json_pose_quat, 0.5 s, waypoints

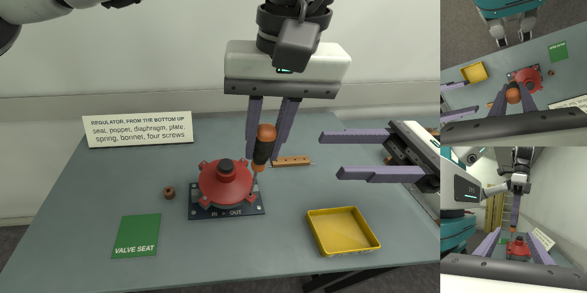R 374 -201 240, 0 100 0, 100 0 0, 71. L 375 -71 247, 1 0 -100, 9 100 0, 29. Base. Head 0 46. Camera 150 0 489, 70 0 -72, 0 -100 0
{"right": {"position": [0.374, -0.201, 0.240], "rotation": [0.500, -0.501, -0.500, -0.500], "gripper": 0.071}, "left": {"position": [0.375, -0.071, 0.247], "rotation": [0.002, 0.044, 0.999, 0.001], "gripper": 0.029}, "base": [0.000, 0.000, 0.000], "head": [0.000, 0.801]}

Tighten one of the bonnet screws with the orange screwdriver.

{"right": {"rotation": [0.500, -0.500, -0.500, -0.500]}, "left": {"position": [0.376, -0.071, 0.253], "rotation": [0.000, 0.093, 0.996, -0.001], "gripper": 0.000}, "base": [0.000, 0.000, -0.001], "head": [-0.003, 0.800]}
